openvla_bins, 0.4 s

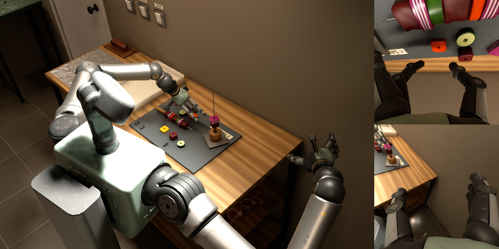R 415 84 1255, 12 -30 95, 91 -35 -23, 126, tips 0 -75 145, 23 74 147, 0 74 147, -23 74 147. L 23 -84 1854, 54 48 70, -45 -53 71, 51, tips 0 36 145, 23 -102 129, 0 -34 147, -23 -102 129. Base. Camera 1249, -9 -74 -66

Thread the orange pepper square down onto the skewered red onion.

128 128 128 128 128 128 255 128 128 128 128 128 128 128 128 128 128 128 128 129 132 133 128 128 128 103 128 128 128 128 128 128 128 128 128 128 128 128 128 128 128
